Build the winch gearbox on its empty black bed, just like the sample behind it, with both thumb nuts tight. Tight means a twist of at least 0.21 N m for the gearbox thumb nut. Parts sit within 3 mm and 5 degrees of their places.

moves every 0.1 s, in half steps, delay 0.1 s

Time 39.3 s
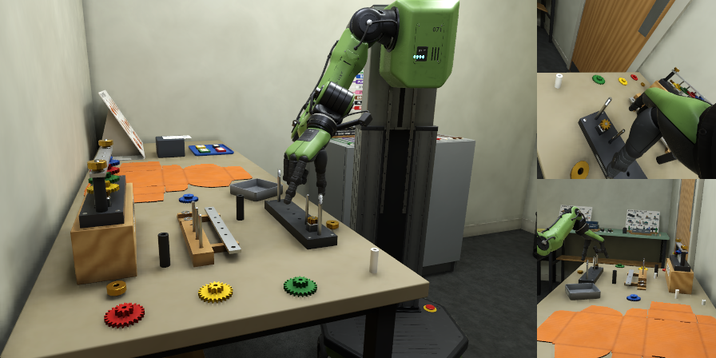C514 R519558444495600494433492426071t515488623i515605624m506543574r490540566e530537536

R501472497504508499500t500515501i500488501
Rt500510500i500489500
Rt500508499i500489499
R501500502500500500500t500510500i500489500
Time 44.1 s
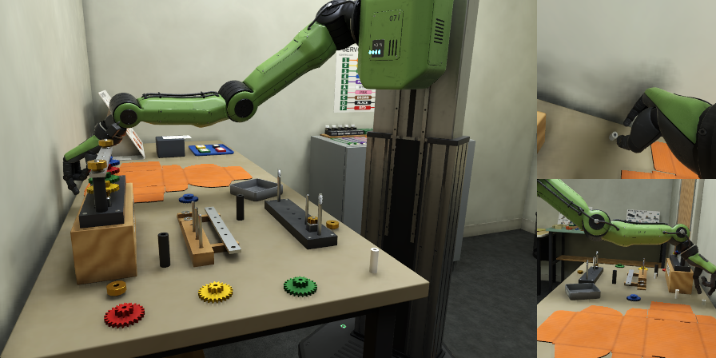C514 R387566480495600500400495497010t515529624i515564625m506544575r490540566e479515517

hold
hold
R500518494500496500500
R499536490500494500500
R499542492500494500500
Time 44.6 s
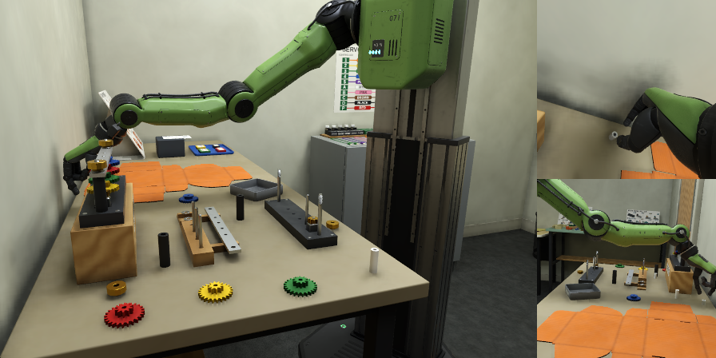C514 R387567480495600500400495496010t515529624i515564625m506544575r490540566e479515516

R499536496498496501500
R502522499
R502506499500498500500
hold
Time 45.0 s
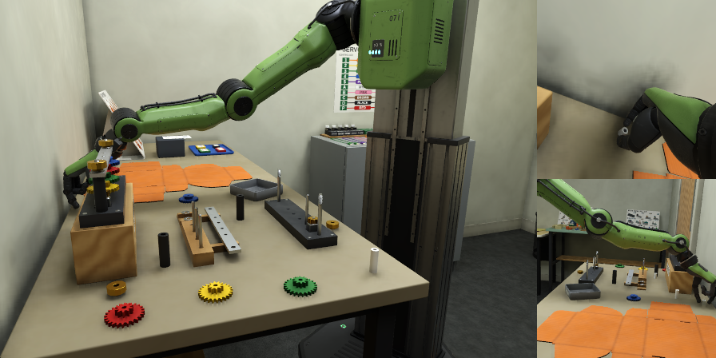C514 R387575478495600499400495493010t515529624i515564625m506544575r490540566e479513514

hold
Rt500504500i500497500
Rt500505500
Rt500505500i501496500
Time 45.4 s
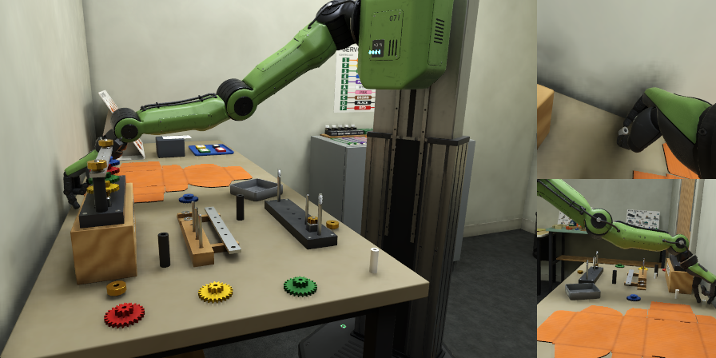C514 R387575478495600500400495492008t515531624i515563625m506544574r490540566e479513514

Rt500504500i501496500
Rt499504500i500496500
Rt500504500i500496500
Rt500502499i500498499
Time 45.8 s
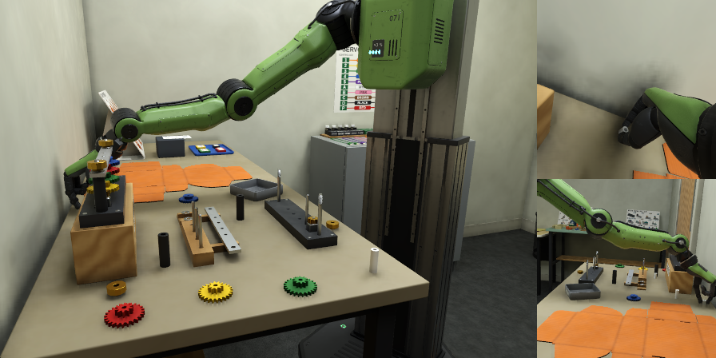C514 R387575478495600499400495492002t515535625i516560626m506544574r490540566e479513514

Rt501506498i501494498m500500498r500500498
Rt501510497i501491497m500500497r500500497
Rm500500497
Rt501510497i501491497m500500497r500500497
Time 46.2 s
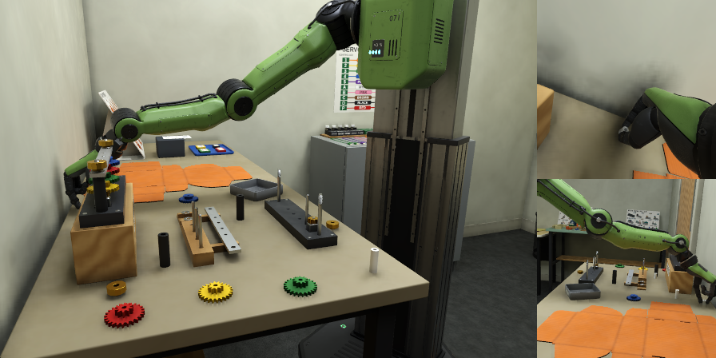C514 R387575478495600500400495492000t515536624i516558625m506544572r490540563e479513514

Rm500500497r500500497
R500500500m500500497
R501496504500502500500m500500497r500501497
R503480516500508500500
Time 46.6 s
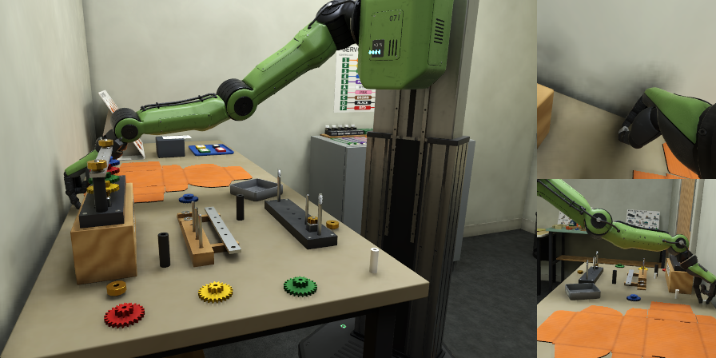C514 R387575478495600499400495492000t515536624i516559625m506544569r490541560e479513514

R507462533500516500500m500500497r500501497
R525454546500522500500
R546454554500526500500m500500497r500501498
R567458553500528500500
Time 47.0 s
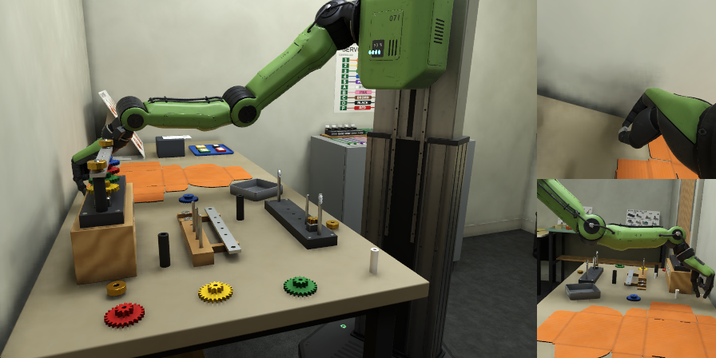C514 R391567486495600500400495504000t515536624i516559625m507544566r490542557e481518521

R585460551500528500500m500501498r500501499
R598466544500526500500
R604470538501522497500
R609474532501518497500
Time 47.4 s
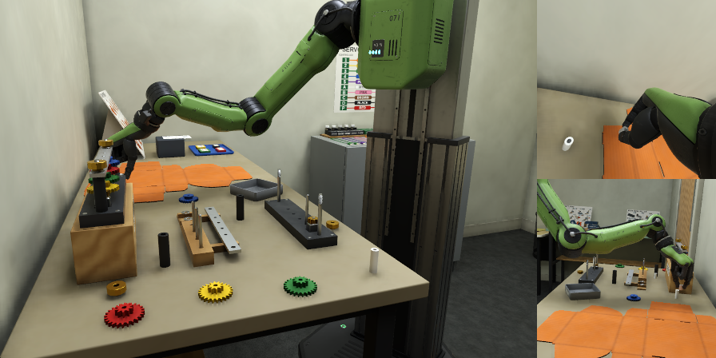C514 R409559496494600500403494523001t515536624i516559625m507545564r490543556e488527539

R609478526501514497500
R610482519
R613482514501500497500
R612484505501490497500
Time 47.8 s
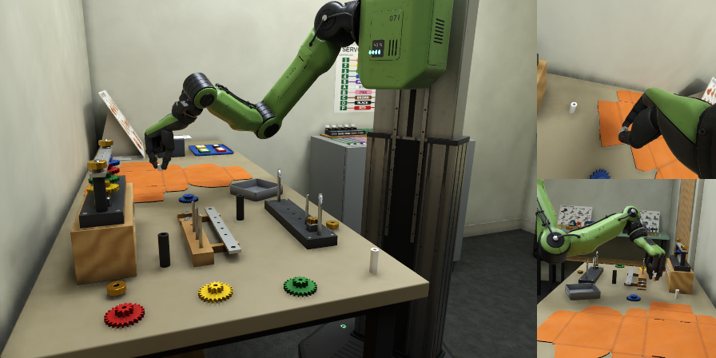C514 R432554501494600501405494531001t515536624i516559625m507545563r490543556e496531551

R609486498501480497500
R596490490501472497500
R580494481501466497500
R560498471501466497500
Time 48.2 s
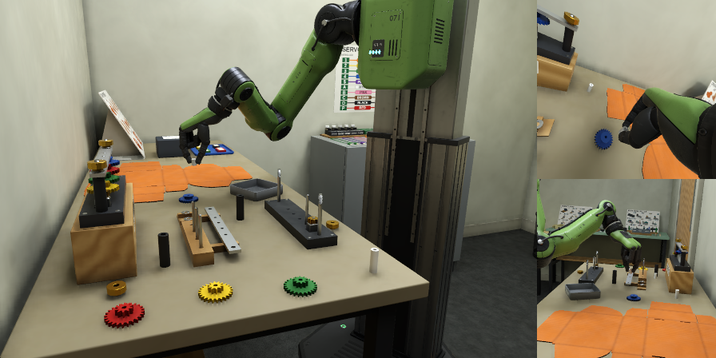C514 R453551501494600500401494515001t515536624i516559625m507545563r490543556e505534560

R542500462499466498500
R525500468499476498500
R511500483500488500500
hold
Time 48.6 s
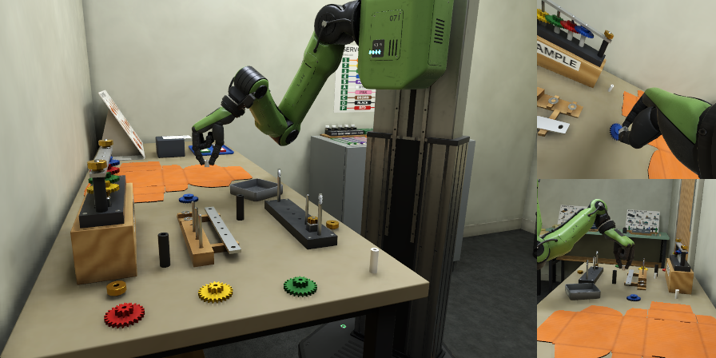C514 R461550495495600500400495495001t515536624i516559625m507545563r490543556e511537559

hold
hold
B499500503
B496500512
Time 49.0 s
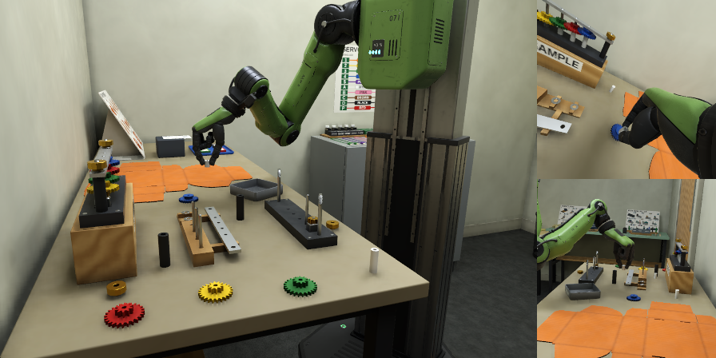C514 R461550495495600499400495494001t515536624i516559625m507545563r490543556e511538559

B492500525
B488500539
R502498499500500500500 B484499550
B481499559
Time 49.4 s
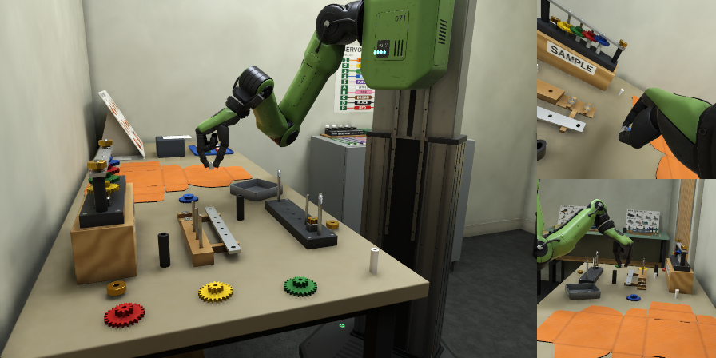C514 R466550487495600499401495486001t515536624i516559625m507545563r490543556e510538556

R502500499 B479499566
B477498573
B475498578
Rt502509497m500500499 B474498578
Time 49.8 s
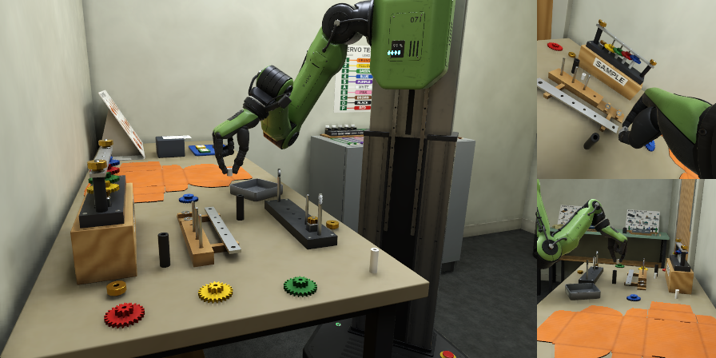C514 R480550470496600498406495466001t515536624i516559625m507545563r490543556e510538547

B474498578
R500498500 B476498576
B477498572
B479499565
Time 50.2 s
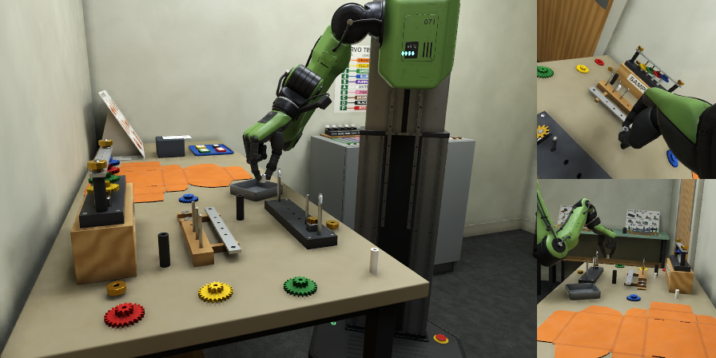C514 R500550455496600497416495446001t515536624i516558625m507545563r490543556e511538536

B482499556
B485499547
B488499537
R500502500 B492499524
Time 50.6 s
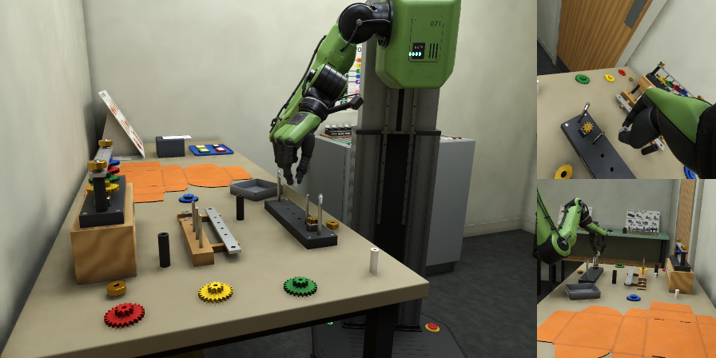C514 R515550448497600497426495433001t515536624i516558625m507545563r490543556e514538529

B497500511
hold
hold
R510508492500490500500
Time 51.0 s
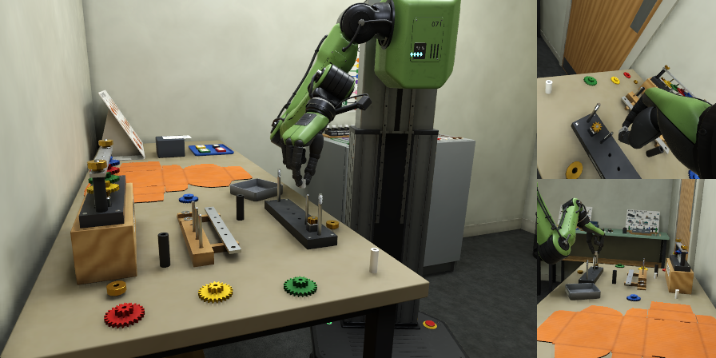C514 R518550446497600496428495431001t515536624i516558625m507545563r490543556e514538527

R519514487498482501500
R516520490500484500500
R507520495500490500500
R502514499
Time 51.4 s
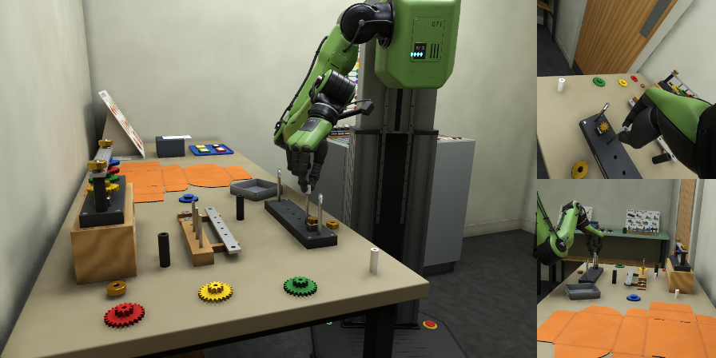C514 R520553444497600496435495425001t515536624i516558625m507545563r490543556e517539528

hold
hold
hold
R499520498500496500500
R499540498500492500500
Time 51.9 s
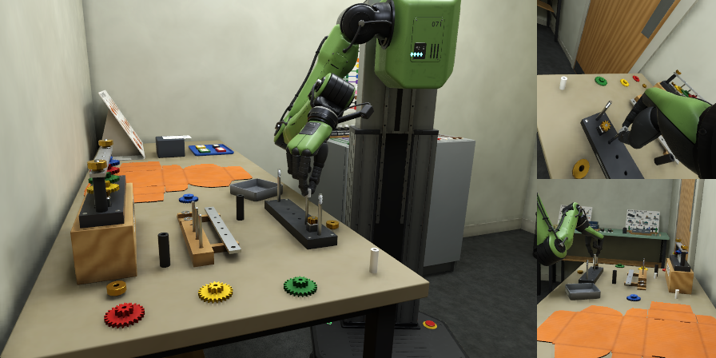C514 R521555444497600496435495424001t515536624i516558625m507545563r490543556e517539530

R498554501500488500500
R498556501500486500500
R500552500500488500500
R500538500500492500500
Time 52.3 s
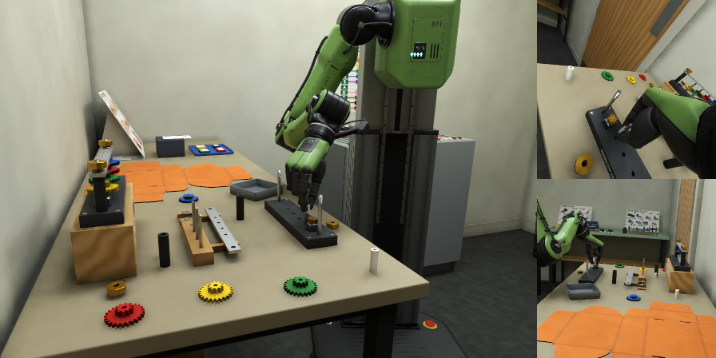C514 R520565444497600496442495419001t515536624i516558625m507545563r490543556e518539535

R500520500
hold
hold
Rt501507498i501493498
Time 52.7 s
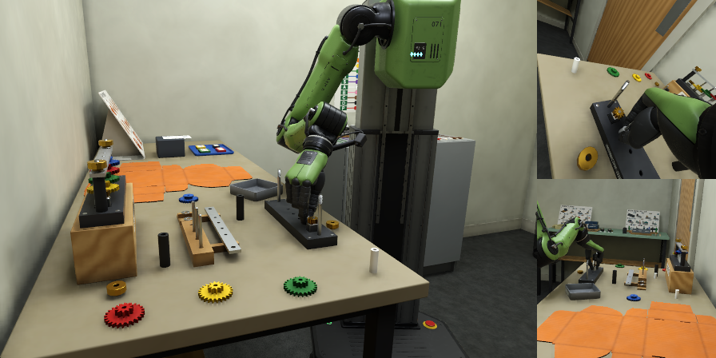C514 R520570444497600496445495417001t515536624i516558625m507545563r490543556e519540538

Rt500502499i500498499
Rt500499500i500501500
Rt500498500i500502500
Rt500497500i499503500
Rt500497500i499503500
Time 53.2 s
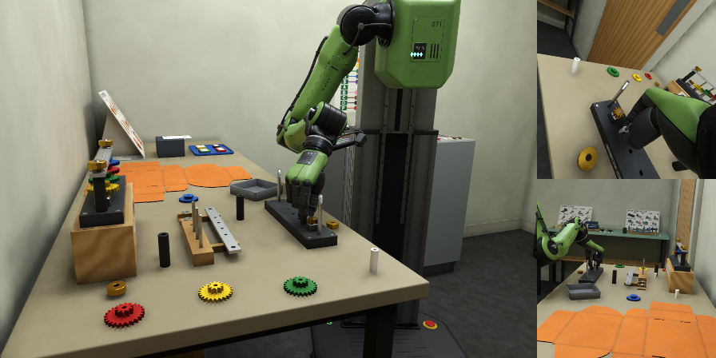C514 R520570444497600496444495417003t515534624i516560625m507545563r490543556e519540538

Ri500502500
hold
hold
hold
R500480500500504500500
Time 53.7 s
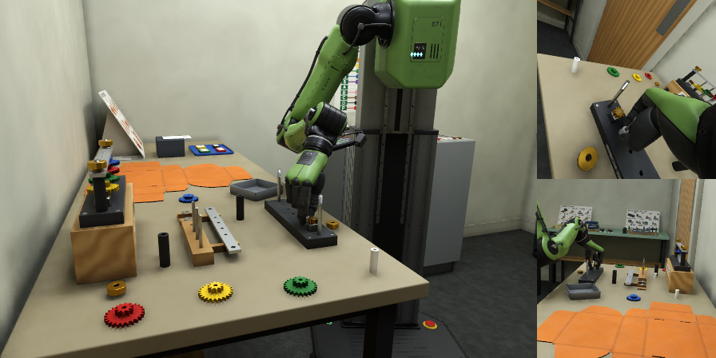C514 R520570444497600496444495417007t515531624i516563625m507545562r490543556e519540538

R500460500500508500500
R502444499500512500500
R502438499500514500500t501499500m500500502r500499502
R500444500500512500500t500499500m500497504r500498506
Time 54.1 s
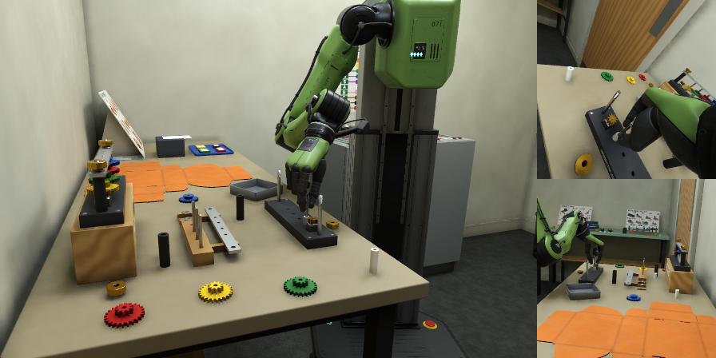C514 R520561444497600496439495421007t515531624i516563625m507545563r490543556e518539535

R500456500500510500500t500499500i499501500m500500505r500498508
R500476500t500499500m500498505
Rm500500507r500499504
hold
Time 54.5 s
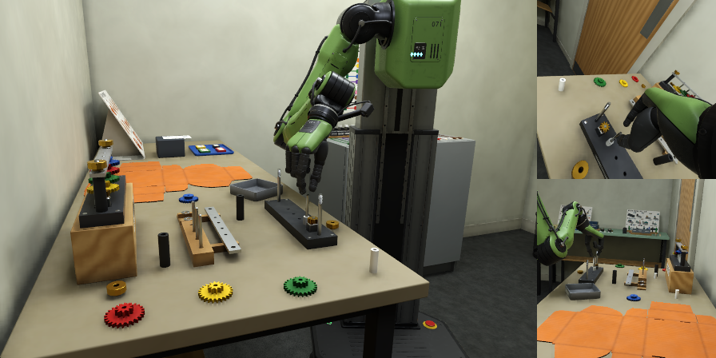C514 R520554444497600495435494424008t515530624i515564625m507543569r490541564e517539529

Rm499501504r500500502
Rm499500501
Rt500495501i500506501
Rt500483503i499520503
Rt500469501i499533500m500500501
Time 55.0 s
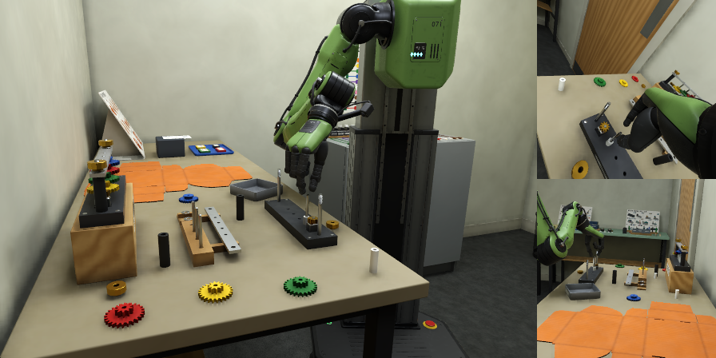C514 R520554444497600496435495424010t515529624i515565625m506543573r490540566e517539529

Rt500465498i500533497
Rt500474496i501521496
Rt500487497
hold
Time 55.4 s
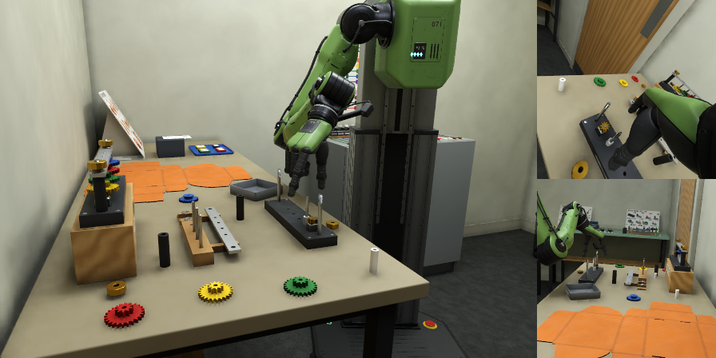C514 R520554444497600496435495424066t515492624i515603625m506543574r490540566e517539529

hold
R491482486500508500500t500508501i500496501
R479468469500514500500t500515501i500489502
R461478444502518499500t500515499i500488501
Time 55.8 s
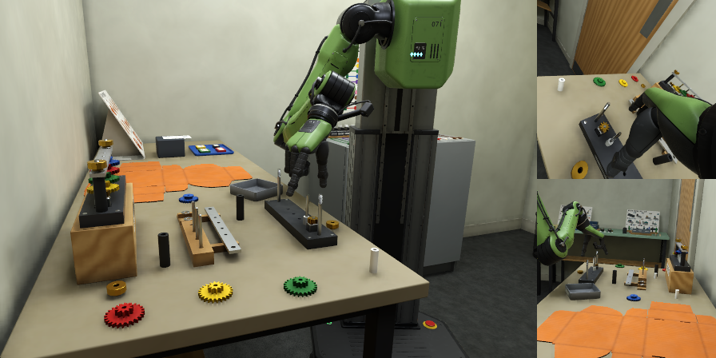C514 R520552443497600496433495426068t515490624i515604624m506543574r490540566e517539527

R449496427502516499500t500511494i500487495
R443510416502512499500t501511487i500489490
R441520415500510500500t501510485i501488483
R441526415499508498500t501510488i501490487
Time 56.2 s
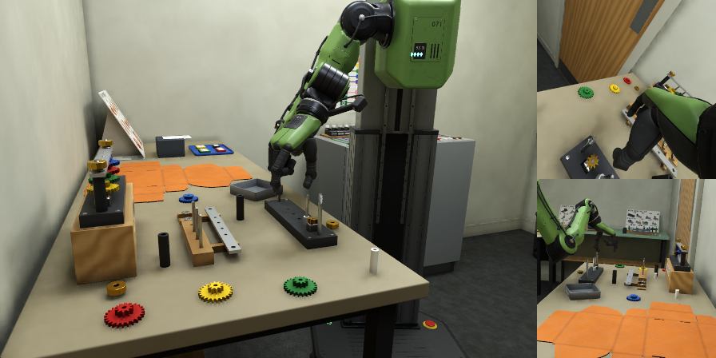C514 R510551429497600498425496434040t515509618i515585620m506543574r490540566e517537512

R441530417501504497500t501510494i501490493
R441532417t500503498i500497498
R442534419500498500500t500503500i500498500
R442536419500496500500t499501499i500498499m500500499r500500499
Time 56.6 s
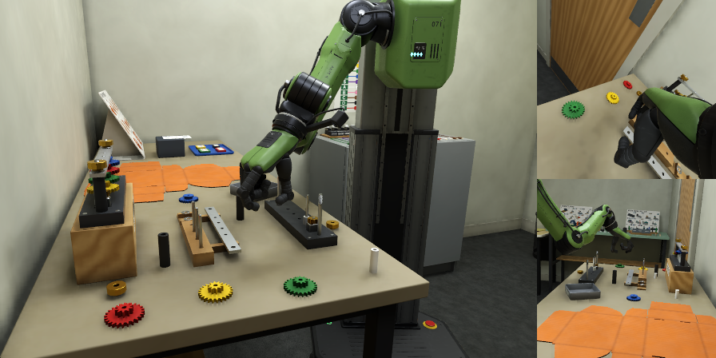C514 R498557411499600499423499436022t517521607i516573608m506543574r490540566e518533498

R443538420500494500500t500501500i500497500m500501500r500499500
R445538422500492500500t500499500i500499500r500499500
R447536427498490501500t501501500i500499500m500500501r500500501
R455530437498490501500i500498500r500501500
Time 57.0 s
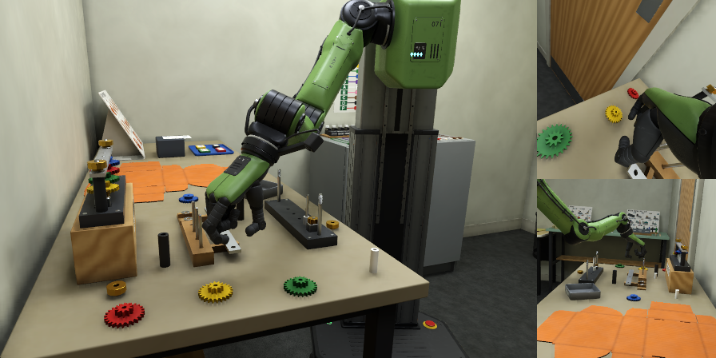C514 R486565394500600501425501434021t516521606i517571607m506544574r490540566e520524483

R465524453498490501500t500502500i500499500
R480514473t500502500i500498500m500500499
Rt500501500i500501500m501500500
Ri500501500m501500500
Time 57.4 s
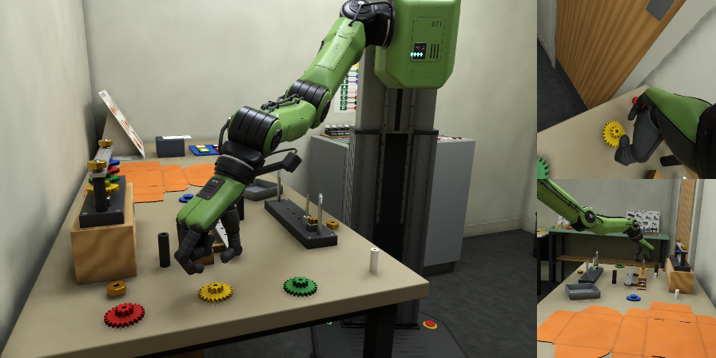C514 R479570384501600501429501429019t517523606i517570607m506543574r490541566e521513471

Ri500501500m500500501
Rm499500500
hold
R502510499500498500500
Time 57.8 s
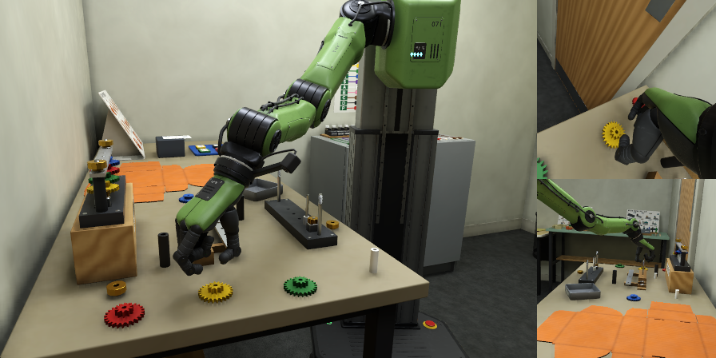C514 R479570384500600500430500429018t517524606i517571607m506543575r490541566e521513471

R505526496500494500500
R508540493500492500500
R505540496500492500500
R502530499500494500500
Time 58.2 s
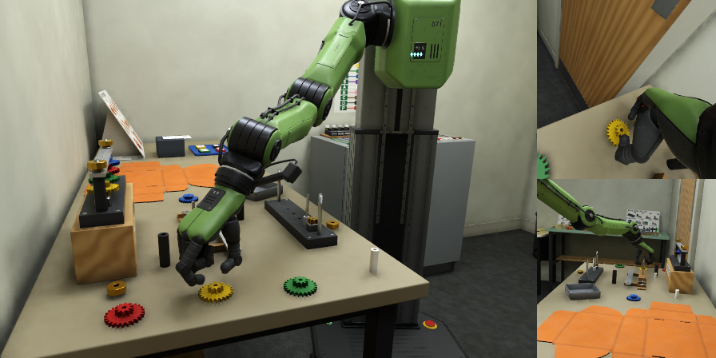C514 R480575383500600500432500427018t517524606i517571607m506543574r490541566e522512469

R500516500
hold
hold
hold
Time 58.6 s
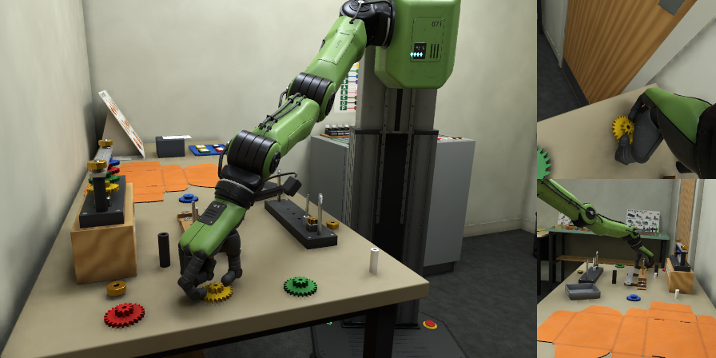C514 R480579383500600500434500425018t517524606i517570607m506543574r490541566e523510467

Ri500500501
Rt500505500i500496501
hold
Ri500495500
R501502502t500498500i501495500
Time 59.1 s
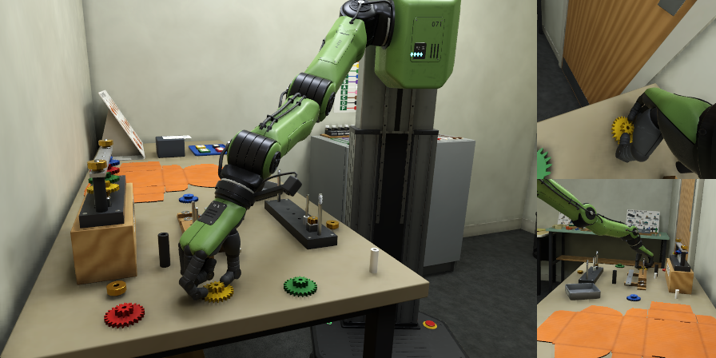C514 R480579383500600500434500425014t517527607i517568608m506543574r490541566e523510467

Rt500497500i501495500
Ri500495500
Ri500495500
Ri500496501
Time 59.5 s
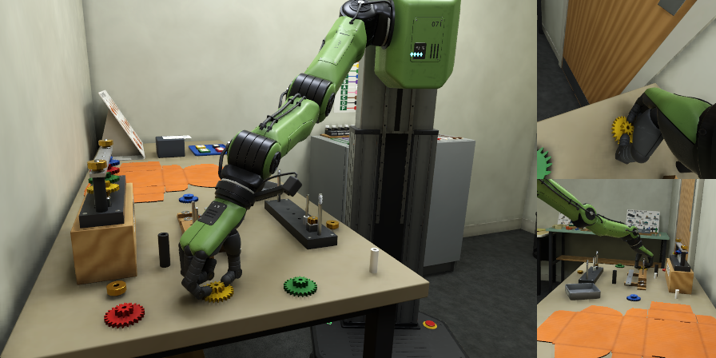C514 R480579383500600500434500425013t517524606i518562607m506543574r490541566e523510468

Ri500496501
Ri500495500
Rt500502499i500499499
Rt500505498i500498498m500500498r500500498
Rt501507498i501497497m500500497r500500497
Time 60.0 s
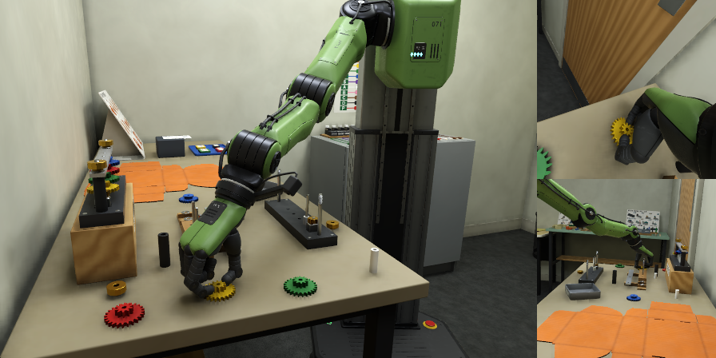C514 R480579383500600500434500425012t517524607i518558608m506543574r490541566e523510467

Rm500500497r500500497
Rt500503498m500500497r500500497
Ri501493497m500500497r500500497
Rm500500497r500500497
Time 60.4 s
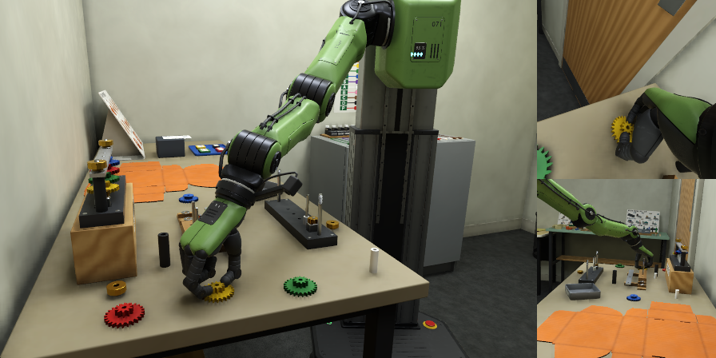C514 R480579383500600500434500425009t518528607i518561608m506543570r490541562e523510468

hold
Rm500500497r500501497
R501490502500502500500
R505470509500506500500m501500497r500501498
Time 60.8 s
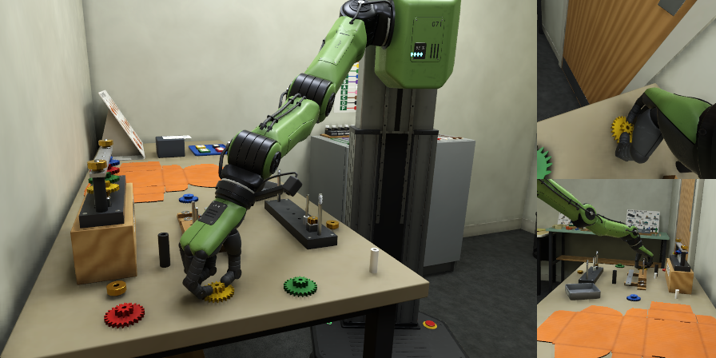C514 R480579383500600500434500425010t518527606i518561608m506543566r490541558e523510468

R511452519500510500500
R520450538500512500500m500501498r500501498
R528456550500512500500
R536460561500514500500
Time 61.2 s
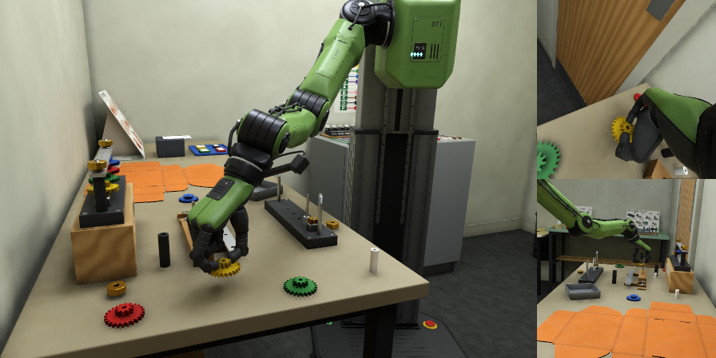C514 R483570389500600500429500430010t518527606i518561608m507544564r490542556e521519476

R543460574500514500500
R549464585502514499500
R552468588502512499500
R552472588502510499500
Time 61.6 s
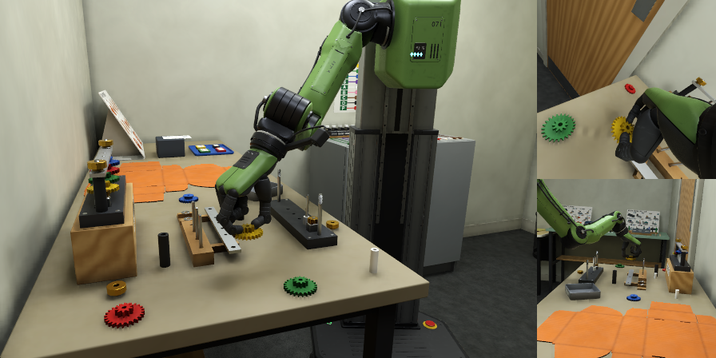C514 R492562405500600500422499437010t518527606i518561608m506544563r490543555e519529491

R552474588502510499500
R552476588502508499500
R552478590
R552480588502502499500
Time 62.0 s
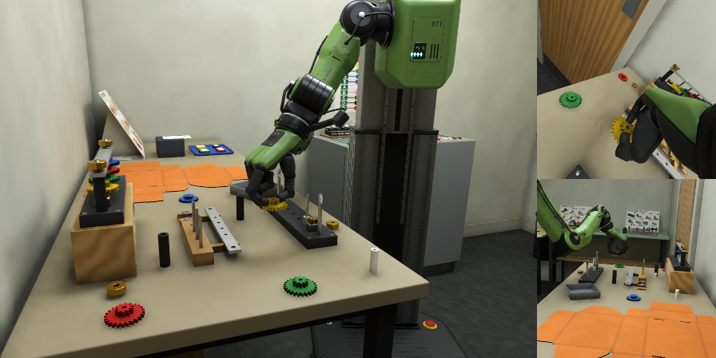C514 R503556424500600499419499442010t518527606i518561608m506544563r490543555e516535506

R551482586
R545486575
R536490561502498499500t498502499m500501499
R524494538
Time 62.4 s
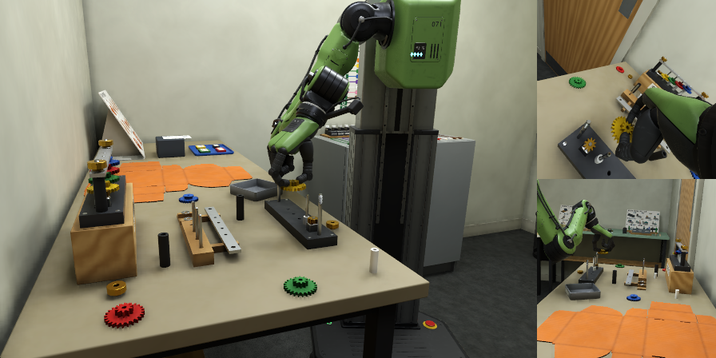C514 R512552441500600499418499442010t518527606i518561608m506544563r490543555e515537519

R512498515
R504500501
hold
hold
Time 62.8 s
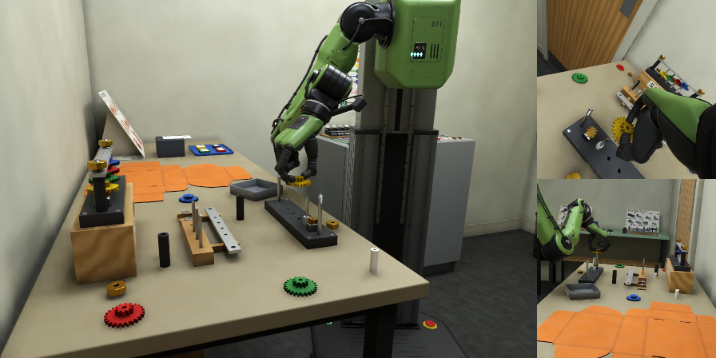C514 R514552445500600500419500442011t516527607i518561608m506545562r490543555e515537523

hold
R510506499500490500500
R520512497498482501500
R527520497498478501500
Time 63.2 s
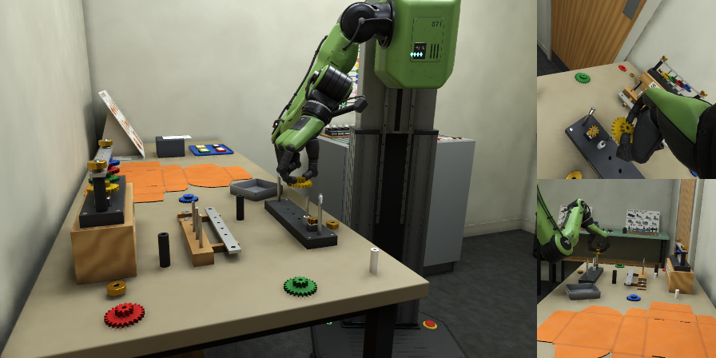C514 R516553444500600500422500438011t516527607i518561608m506545562r490543555e515538523

R525522498497480499500
R515524499497486499500
R506520500498492501500
R502512499
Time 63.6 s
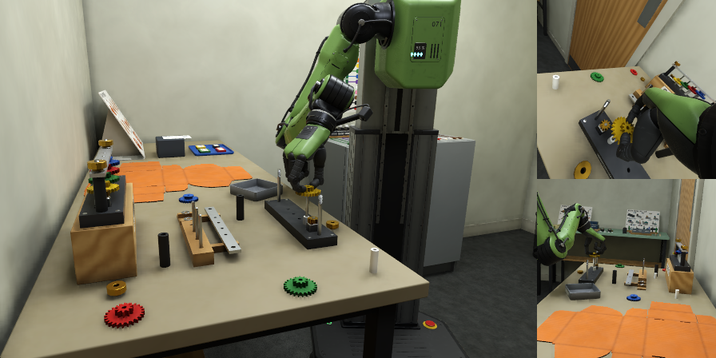C514 R519557444500600498430499429011t516527607i518561608m506545562r490543555e518540527

R502506499500498500500
hold
hold
R498512501501496502500
